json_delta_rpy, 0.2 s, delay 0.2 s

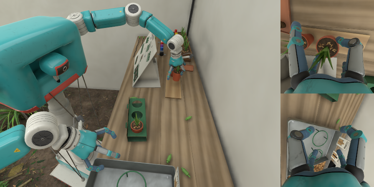R 516 -208 181, 46 40 -79, 88 -18 43, 85, tips 0 -49 123, 50 0 123, 0 49 123, -50 0 123. L 589 469 109, 11 23 -97, 91 -42 1, 53, tips 0 37 123, 81 0 120, 0 -30 123, -81 0 119. Camera 728 -400 656, -32 69 -65, 91 41 -1

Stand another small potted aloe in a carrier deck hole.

{"left": {"position": {"x": 4.7, "y": -38.4, "z": 4.6}, "rotation": {"roll": 0.0, "pitch": 0.0, "yaw": -6.1}, "grip": 0.30, "index": {"index_x": -2.3, "index_y": 0.0, "index_z": 1.2}}}
